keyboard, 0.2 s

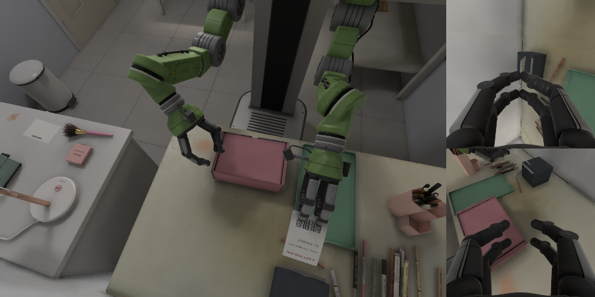R -76 530 255, 51 67 -54, -72 0 -69, 34, tips 19 -25 146, 18 25 146, -18 25 147, -18 -25 147. L 152 510 85, -26 49 -83, 14 87 47, 0, tips 18 5 146, 18 -6 146, -18 -8 146, -18 4 146. Base. Camera 691, -7 89 45, 100 8 0

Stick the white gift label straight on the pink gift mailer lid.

L> a18 r10 w42 i1
